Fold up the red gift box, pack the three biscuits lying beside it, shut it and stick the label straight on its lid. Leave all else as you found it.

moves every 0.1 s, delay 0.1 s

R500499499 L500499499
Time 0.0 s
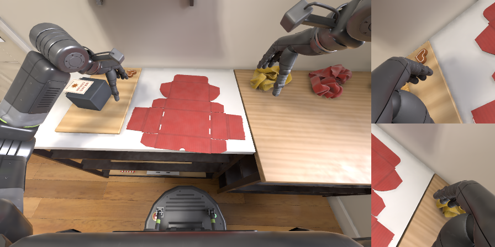C558 R561560328500600500499500600096t515488623i521606624m504606625r487607622l472604602e614492247 L440585346500600500500500400096t515512623i521394624m504394625r488393622l472396602e387576278

R500495498 L500495499
R500487498501500500500e499489497 L500487498501500500500e505495499
R500478497e497478495 L500477498e508489497
R500472497e496472496 L500471498e510483497
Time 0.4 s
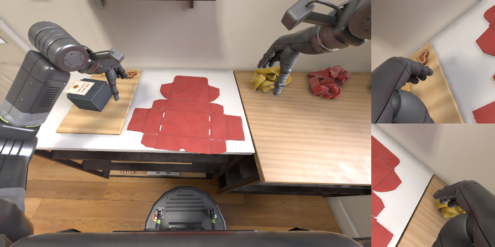C557 R561559329500600501499499600096t515488623i521606624m504606625r487607622l472604602e614493247 L440584347500600501500501400096t515512623i521394624m504394625r488393622l472396602e388578279

R500473498e496474498 L500473498e510482499
R500476501e496476500 L500477500e509483498
R500481501e497477501 L500481501e508484497
R500486501e497477503 L500487501e507487494
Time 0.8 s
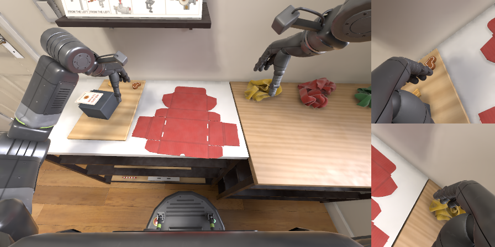C554 R561559334500600501499499600096t515488623i521606624m504606625r487607622l472604602e613493251 L440584353500600501500501400096t515512623i521394624m504394625r488393622l472396602e392582285

R500494500499500500500e498486503 L500494500499500500500e506495496
L500500499
hold
R500498500
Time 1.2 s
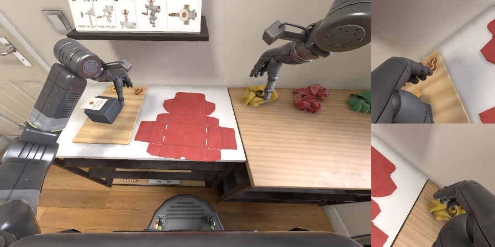C553 R561563337500600499499501600096t515488623i521606624m504606625r487607622l472604602e612493255 L440588356500600499500499400096t515512623i521394624m504394625r488393622l472396602e394584285

L500497499
hold
B496500500
B484498498
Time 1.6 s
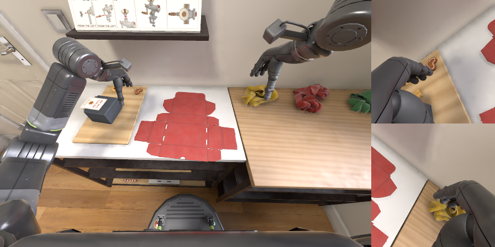C553 R561563337500600500499500600096t515488623i521606624m504606625r487607622l472604602e612493255 L440588356500600500500500400096t515512623i521394624m504394625r488393622l472396602e394584285

B468496496
B455495495
B450495495
B451495495
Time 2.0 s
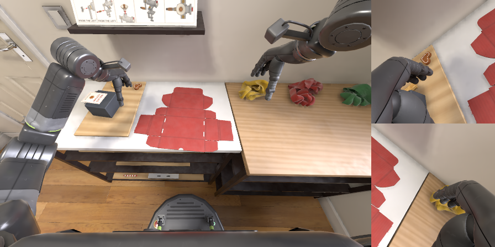C553 R561562335500600500499500600096t515488623i521606624m504606625r487607622l472604602e612493255 L440587354500600500500500400096t515512623i521394624m504394625r488393622l472396602e393584286

B462496496
B478498498
hold
hold
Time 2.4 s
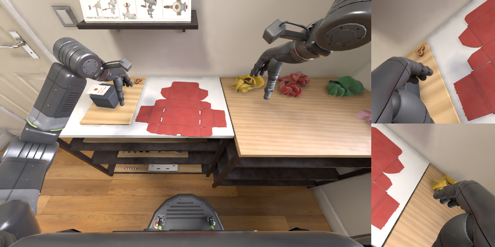C553 R561562338500600500499500600096t515488623i521606624m504606625r487607622l472604602e611493258 L440587357500600500500500400096t515512623i521394624m504394625r488393622l472396602e394584288

hold
hold
hold
hold
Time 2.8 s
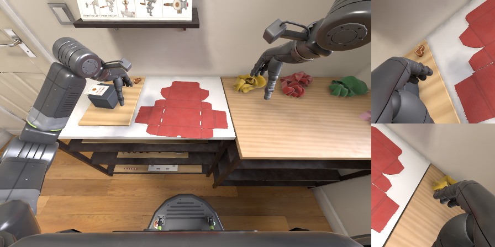C553 R561563337500600499499501600096t515488623i521606624m504606625r487607622l472604602e612493254 L440588355500600499500499400096t515512623i521394624m504394625r488393622l472396602e394584285

hold
hold
hold
hold
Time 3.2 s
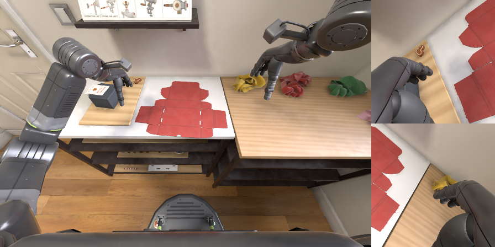C553 R561562337500600500499500600096t515488623i521606624m504606625r487607622l472604602e612493255 L440588356500600500500500400096t515512623i521394624m504394625r488393622l472396602e394584285

hold
Li499500500m500505500r500501500
Li497500500m500529496r500518501l500505503
Li496500500m501553477r500547490l503533506
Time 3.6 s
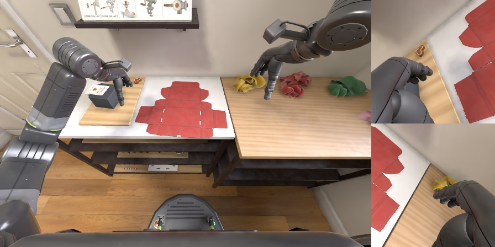C553 R561562337500600500499500600096t515488623i521606624m504606625r487607622l472604602e612493255 L440588356500600500500500400096t515512623i521394624m504397625r488394622l472396602e394584285

Li495500500m502552460r502562461l507560489
Lm502531456r503544450l507557460
Lr502518458l502529455
Lm500501489l501505470
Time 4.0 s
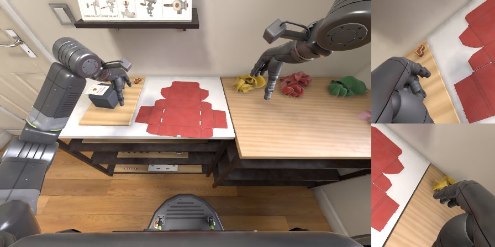C553 R561562337500600500499500600096t515488623i521606624m504606625r487607622l472604602e612493255 L440588356500600500500500400072t515512623i515395624m506456581r490459579l478462580e394584285

Lm500500496r500500494l500499491
Lr500500498l501500498
Ri499500500m500496500 Lm500501499l501500498
Ri497500500m500476497r500484501l500495502 Lr500500499
Ri496500500m501449480r500456492l502471507
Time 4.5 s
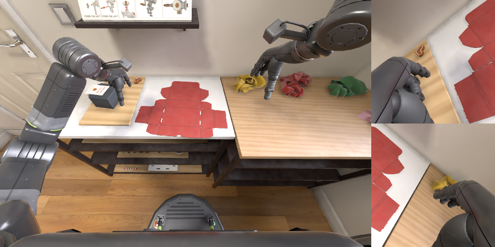C553 R561562337500600500499500600096t515488623i521606624m504605625r487607622l472604602e612493255 L440588356500600500500500400072t515512623i515395624m506456574r490460567l479461562e394584285

Ri495500500m502445456r502438465l506442491 Ll500500499
Rm502466457r503453448l507442463
Rm501488474r502479458l505468455
Rm501498492l501493470
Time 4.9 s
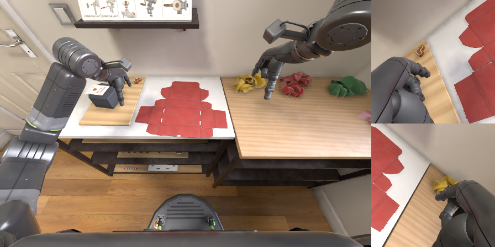C553 R561562337500600500499500600072t515488623i516605624m506545586r489543589l478546593e612493255 L440588356500600500500500400072t515512623i515395624m506457574r490460566l479461560e394584285

Rm500499495l500501487
Rr500500498
R501499499r500500498l500501497
R506498500501501501500l500500499
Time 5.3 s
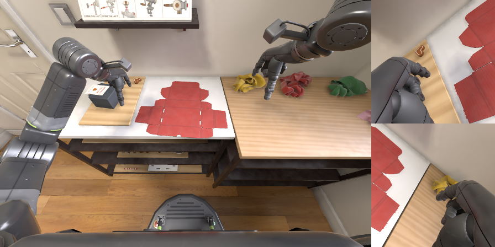C553 R561562337500600500499500600072t515488623i515605624m506543575r490539569l479539561e612493255 L440588356500600500500500400072t515512623i515395624m506457574r490460566l479461560e394584285

R513496501501504502500r500500498
R520495502502506503500
R527495503502507504500r500501499
R534495503503509505500r500501499
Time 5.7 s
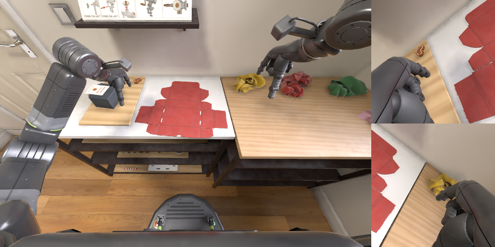C553 R567561338497600502505499600072t515488623i515605624m506543575r490539567l478539560e617496251 L440588356500600500500500400072t515512623i515395624m506457574r490460566l479461560e394584285

R540497502503510506500e520517481
R544500500503511508500e521522479
R546504499502512509500
R547509498502513510500
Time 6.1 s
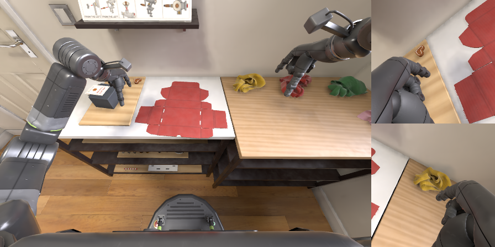C553 R581561339489599506518496598072t515488623i515605624m506543575r490540566l478539560e623502245 L440588356500600500500500400072t515512623i515395624m506457574r490460566l479461560e394584285

R546516497501512511500
R541524497500512513500
R534532497499510513500
R526539499498509514500e517555493
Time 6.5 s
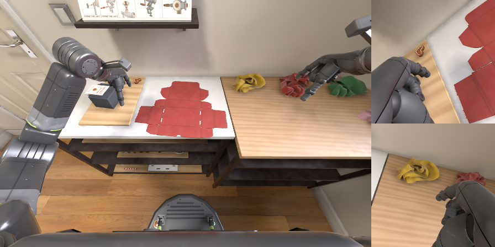C553 R599567339474596511535499594072t515488623i515605624m506543575r490540566l478539560e633519237 L440587356500600500500500400072t515512623i515395624m506457574r490460566l479461560e394584285

R515545501497506515500e513559500
R501550504496504515500e509561505
R488553508496501514500e504561513 Le500497499
R476551511496498511500e498559519
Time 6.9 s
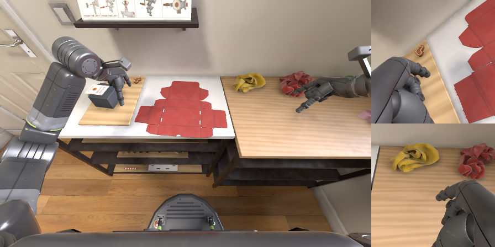C553 R605588340452587510543513589072t515488623i515605624m506543575r490540566l478539560e639550238 L440588356500600500500500400072t515512623i515395624m506457574r490460566l479461560e394584285

R470547514496494505500e492557528
R466537518497489498500e487550535
R460531521497486493500e482544541
R455524523498484491500e478536546
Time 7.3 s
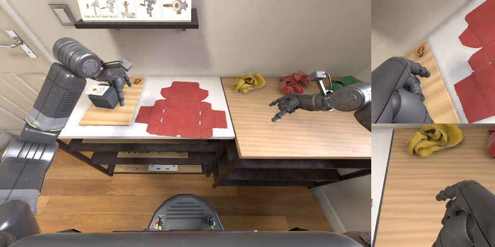C553 R595605345446584501534520592072t515488623i515605624m506543575r490540566l478539560e636566246 L440588356500600500500500400072t515512623i515395624m506457574r490460566l479461560e394584285

R451517523499484490500e475528547
R449510522500484489500e473520547
R448504521502483487500e470513547
R449499520503483487500e469507545
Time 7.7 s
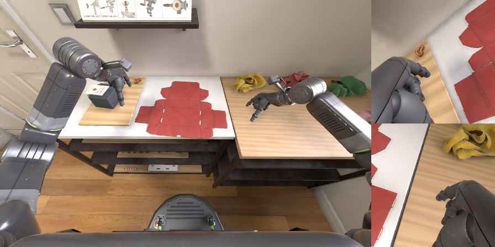C553 R573614355462592487512519597072t515488623i515605624m506543575r490540566l478539560e623580271 L440588356500600500500500400072t515512623i515395624m506457574r490460566l479461560e394584285

R453494518503485487500e469502542
R457491515503487487500e471498538
R461488513504488487500e472495534
R467488510504489488500e475493528
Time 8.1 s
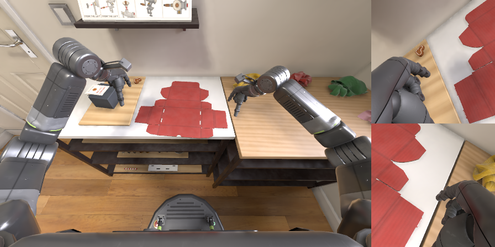C553 R557612362481597485496515599072t515488623i515605624m506543575r490540566l478539560e614580283 L440588355500600500500500400072t515512623i515395624m506457574r490460566l479461560e394584285

R472488508504491490500e478492523
R478489506503493492500
R485491504502495494500
R490494502502497496500
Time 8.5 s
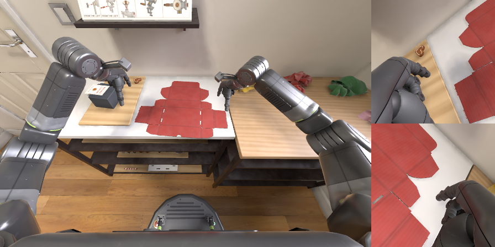C553 R545608366499599488484511598072t515488623i515605624m506543575r490540566l478539560e603577294 L440588355500600500500500400072t515512623i515395624m506457574r490460566l479461560e394584285

R495497500501499498500
R499498499
hold
hold
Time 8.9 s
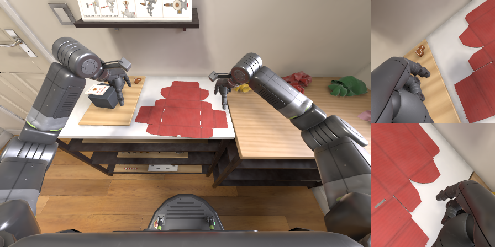C553 R543607367502599489482511598072t515488623i515605624m506543575r490540566l478539560e602576295 L440588355500600500500500400072t515512623i515395624m506457574r490460566l479461560e394584285

hold
hold
hold
R501498498
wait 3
R500503499t500504501i500490502 L506503507501505500500
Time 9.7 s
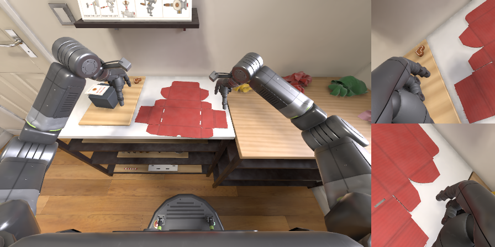C553 R543606366502599489482511598072t515488623i515605624m506543575r490540566l478539560e602576295 L440588355500600500500500400072t515512623i515395624m506457574r490460566l479461560e394584285

R500507499t500510501i500484501 L511508515503509499500
R500509499t500511501i500484497 L515510519503511499500
R500509499t500511500i500488491 L515508519503512499500
R500509499t500510495i501489483 L516507519504512498500
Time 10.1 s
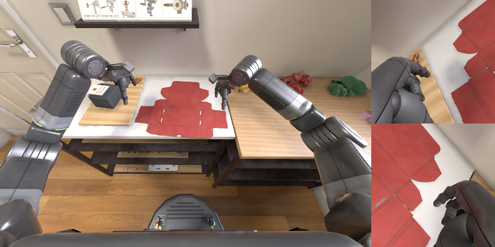C553 R543609366502599489482511598052t515498624i515587623m506543575r490540566l478539560e602578294 L444591362501600502488502401072t515512623i515395624m506457574r490460566l479461560e397585287

R500509499t500512488i501490487 L516507520504512498500
R500508499t500512483i500497492 L516507520503512499500
R500509499t500510487i500498498 L516507521503511499500
R500509499501500500500t500504498i501496499m500500499l501500499 L516508520504511498500
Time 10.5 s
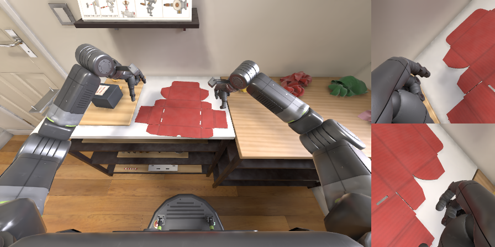C553 R543614366502599489482511598031t516514611i516577608m506543575r490540566l478539560e602580294 L451594371504600506471507405072t515512623i515395624m506457574r490460566l479461560e402586290

R500508499t500509501i502488497m500500497r500500498l501501498 L515507520504511498500
R501508500t500502498i500499500m500501500r501500500l501500500 L514508519504512499500
R501508500t501506496i501496499m500500499r500500499l500500499 L514509518504512499500
R501509501t500497497i499506501m500500502r500500501l500500501 L513510517503511499500
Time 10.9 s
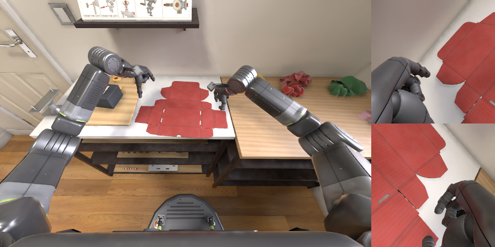C553 R543618367502599490482510598022t516521608i517571607m506544573r490540565l479539559e602581293 L457598379507599510456512411072t515512623i515395624m506457574r490460566l479461560e407587293

R500508501m500500501 L512510517503511498500
R500508501l500500501 L510512516504512498500
R500508501t500499500 L508514514504511499500
R501508502 L507515512504511499500
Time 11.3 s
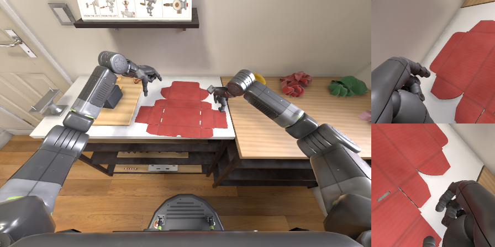C553 R544621367502599490482510598026t516518606i516575607m506544574r490540566l479539560e602582292 L461603386511599512443516419072t515512623i515395624m506457574r490460566l479461560e411587296

R501508502 L505517511503511499500
R501508502 L503522510502509499500
R501508501 L501526509502505499500
R501508502 L499530507
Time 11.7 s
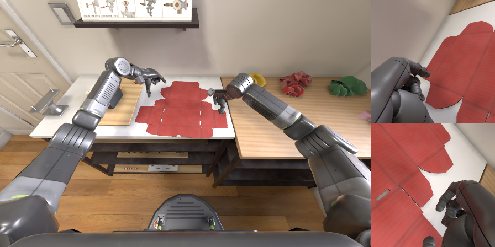C553 R544625368502599490482510598026t516518606i516575607m506544574r490540566l479539560e601584292 L464610391514598514432520429072t515512623i515395624m506457574r490460566l479461560e416587298

R501508501 L498529506
R500505500 L499519504500500500500
hold
hold
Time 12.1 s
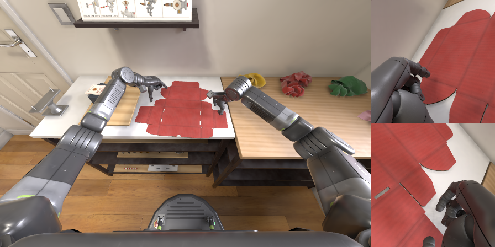C553 R544628369502599490482510598026t516518606i516575607m506544574r490540566l479539560e601585291 L464622394515598515431521431072t515512623i515395624m506457574r490460566l479461560e420590298

hold
hold
hold
L499498498
hold
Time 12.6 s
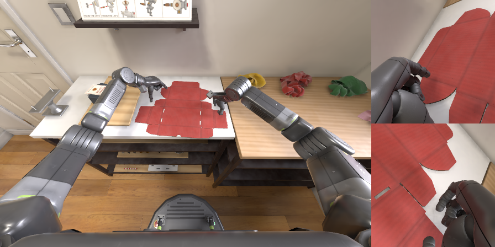C553 R544628369502599490482510598026t516518606i516575607m506544574r490540566l479539560e601585291 L464622394515598515431521431072t515512623i515395624m506457574r490460566l479461560e420590298

L500498498
hold
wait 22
R499507501 L499508500
R498514502 L499516502
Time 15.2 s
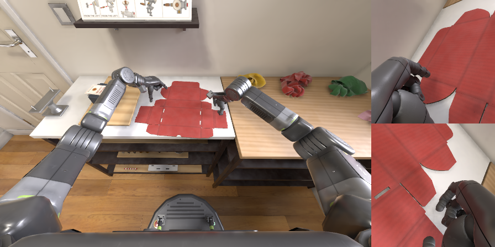C553 R544628369502599490482510598026t516518606i516575607m506544574r490540566l479539560e601585291 L464622394515598515431521431072t515512623i515395624m506457574r490460566l479461560e420590298

R497514500 L501515500
R496507497 L503507497
R495502494 L504501493
R495500492500499500500e501499500 L504499491
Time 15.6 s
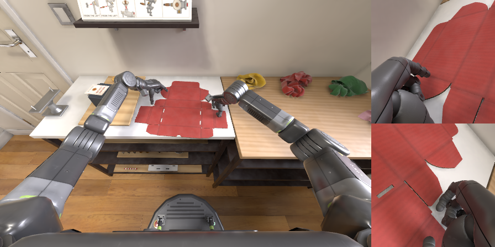C553 R543633370502599490482510598026t516518606i516575607m506544574r490540566l479539560e599587291 L464627394515598515431521431072t515512623i515395624m506457574r490460566l479461560e421592297

R499500494500498500500i500500501e503497499 L505499490500498500500
R505500497500497500500 L505499490500497500500
R508500498500497500500 L506499489500497500500
R509500498500497500500 L506500488500496500500t501500500
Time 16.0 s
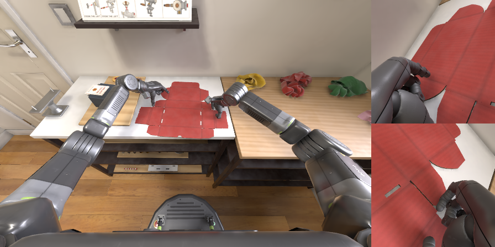C553 R543634368502600491480510598026t516518606i516575607m506544574r490540566l479539560e601587291 L466627391514598515433521429072t514512623i515395624m506457574r490460566l479461560e419594295

R509500499499496500500i499501501 L506499488500496500500
R509499499499496500500 L506498489500497500500t502500500
R507493500 L503492494500498500500
R503487498501500500500 L500488497500500500500
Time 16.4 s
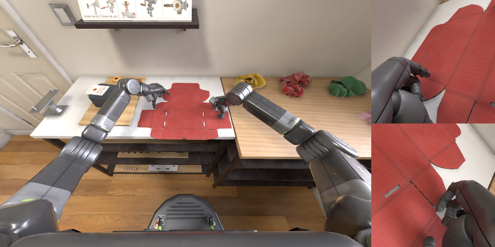C553 R546634368502599490475510596026t516518606i516575607m506544574r490540566l479539560e603586289 L468627387513598516436520426072t514512623i515395624m506457574r490460566l479461560e417597291

R490483486505502501500 L502488493500507501500
R477484471509504502500 L505494486499513503500
R470486462510505502500 L507497481498517504500t499500500
R469487461511506502500 L507497479497518505500
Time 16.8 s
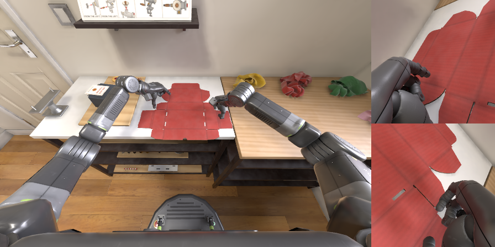C553 R541628361500600498478502598026t516518606i516576608m506544574r490540566l479539560e606588285 L470624382512598513428518433071t516512623i515395624m506457574r490460566l479461560e415596292

R469489462510507502500i500500499 L507497479497518505500
R467491462510507501500 L507498479498518504500
R467492463510507501500e483517502 L507498480498518504500
R467494463510507501500 L507497480497517504500
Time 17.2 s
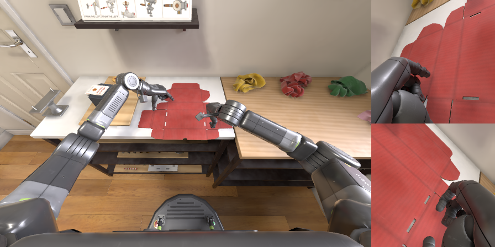C553 R530624348499599512486488598026t516518606i516576607m506544574r490540566l479539560e604593284 L472624375508599508413511451072t515512623i515395624m506457574r490460566l479461560e415594293

R466498464510508501500 L508498482497517505500
R465505467510508500500 L510499483498517505500
R465517473510506500500 L511500485498518505500
R469524481509503500500 L513501488497517504500
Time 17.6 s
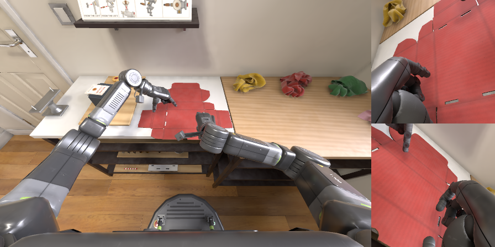C553 R516623334499596526498474596026t516518606i516576607m506544574r490540566l479539560e593602284 L475623367503600503404504474072t515512623i515395624m506457574r490460566l479461560e417592295

R480519489506501500500e483512495 L519505492497515504500
L524508495498512503500
L517511497
L507513499500502501500
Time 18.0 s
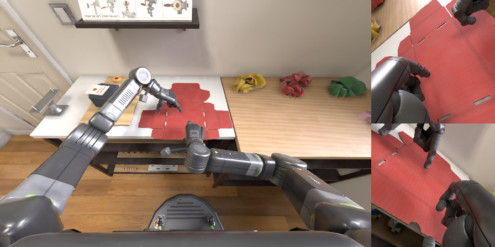C553 R507630329500594535500465594026t516518606i516576607m506544574r490540566l479539560e585608282 L482625364498600500400498495072t515512623i515395624m506457574r490460566l479461560e424590300

L500518499
L499520499
R500499499 L499516499
hold
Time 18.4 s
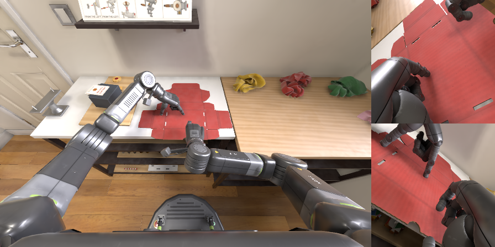C553 R507630330500594535500465594026t516518606i516576607m506544574r490540566l479539560e585608283 L484630365499600501400499497072t515512623i515393623m506457574r490460566l479461560e426591300

hold
hold
Lt501499501
Li501502501
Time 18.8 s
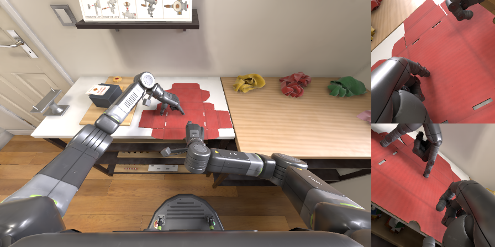C553 R507630330500594535500465594026t516518606i516576607m506544574r490540566l479539560e585608283 L484630365500600501400500498073t515513623i515394623m506457574r490460566l479461560e426591300

hold
R501500503 Lt501498501
R501501504
hold
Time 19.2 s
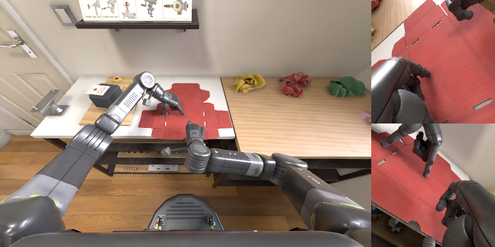C553 R507630330500594535500465594026t516518606i516576607m506544574r490540566l479539560e585608283 L484630365500600501400500497072t515513623i515394624m506457574r490460566l479461560e426591300

hold
hold
R499508502 Lt500497501
R497516503
